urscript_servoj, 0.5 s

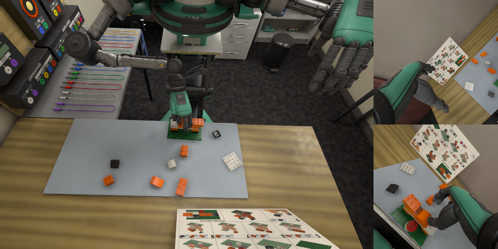R joints 59 40 -87 126 23 -78 74, 376 -19 130, 1 0 -100, 97 26 1, 43, tips 15 17 124, 24 76 125, 6 76 125, -10 41 64, -22 40 57. L joints 80 61 -37 109 79 -99 25, 458 261 486, 0 0 -100, -97 25 0, 96, tips 15 12 123, 21 -106 124, 4 -106 125, -13 -107 122, -28 -104 102. Torso joints 345. Base. Camera 773 -18 739, -53 1 -85, -3 100 3
servoj([1.0296, 0.6974, -1.5117, 2.2045, 0.3974, -1.3685, 1.2913]) # right
rq_move(140) # right
set_thumb([0.015, 0.017, 0.124]) # right
set_index([0.024, 0.076, 0.125]) # right
set_middle([0.006, 0.076, 0.125]) # right
set_ring([-0.010, 0.041, 0.064]) # right
set_little([-0.022, 0.040, 0.057]) # right
servoj([1.4024, 1.0587, -0.6519, 1.9025, 1.3865, -1.7317, 0.4445]) # left
rq_move(0) # left
set_thumb([0.015, 0.012, 0.123]) # left
set_index([0.021, -0.106, 0.124]) # left
set_middle([0.004, -0.106, 0.125]) # left
set_ring([-0.013, -0.107, 0.122]) # left
set_little([-0.028, -0.104, 0.102]) # left
set_torso([0.345])
set_base([0.000, 0.000, 0.0000])

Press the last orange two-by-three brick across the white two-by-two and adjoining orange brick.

servoj([1.1525, 0.7711, -1.5399, 2.0812, 0.6722, -0.9915, 0.8249]) # right
set_index([0.023, 0.075, 0.125]) # right
set_middle([0.006, 0.075, 0.125]) # right
set_ring([-0.010, 0.040, 0.066]) # right
set_little([-0.021, 0.040, 0.059]) # right
servoj([1.4036, 1.0583, -0.6518, 1.9022, 1.3866, -1.7328, 0.4445]) # left
